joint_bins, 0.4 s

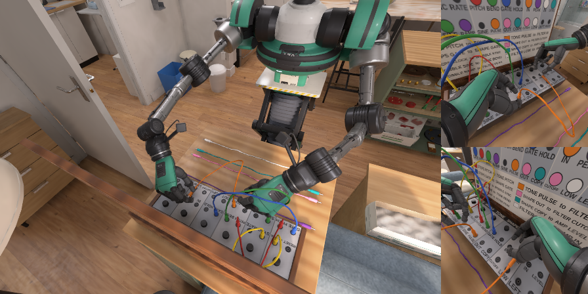R joints 70 22 -54 43 91 -57 -9, 672 -112 107, -16 46 -87, 92 38 3, 9, tips 15 29 124, 15 64 125, 6 44 74, -10 41 65, -22 40 59. L joints 47 17 -27 73 61 -63 19, 614 37 121, -15 -63 -76, -97 22 0, 6, tips 16 -32 124, 16 -62 125, 7 -44 67, -10 -41 60, -21 -39 55. Torso joints 337. Base. Camera 877 145 635, -57 -37 -73, -46 88 -8

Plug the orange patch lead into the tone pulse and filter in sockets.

125 134 128 144 124 127 82 23 128 128 128 128 128 128 128 128 128 128 127 129 129 127 129 106 144 133 177 120 117 163 18 128 128 128 128 128 128 128 129 130 128 128 130 128 128 129 128 128 128 128
